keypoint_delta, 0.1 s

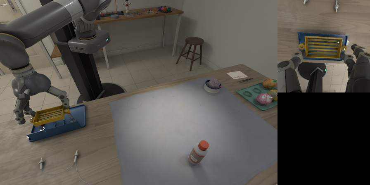R -402 415 353, 0 100 -8, -94 -2 -33, 104, tips 0 -67 175, 30 95 176, 0 60 178, -30 95 176. Base. Camera 1273, -2 68 73, 100 3 0

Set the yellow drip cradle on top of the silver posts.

R500504500486500495514501505t500515501i500500500m500479499r500501499 B500500500
